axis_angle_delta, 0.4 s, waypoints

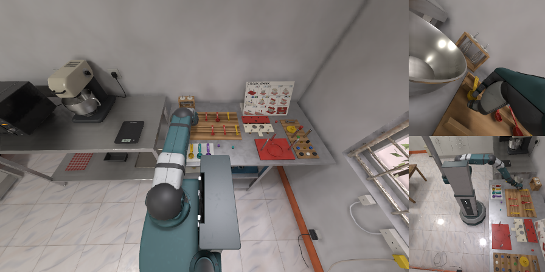R 22 -741 37, -3 -26 -97, -5 -96 26, 3, tips 15 34 124, 16 60 125, 6 43 74. Base. Head -90 53. Camera -60 98 922, 0 -60 -80, -100 0 0

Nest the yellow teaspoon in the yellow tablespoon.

position: 0.0 0.0 -0.6; rotation: -0.98 0.19 -0.03 0.1; gripper: 0.3; thumb: 0.0 0.0 0.0; index: 0.0 0.0 0.0; middle: 0.0 0.0 0.0
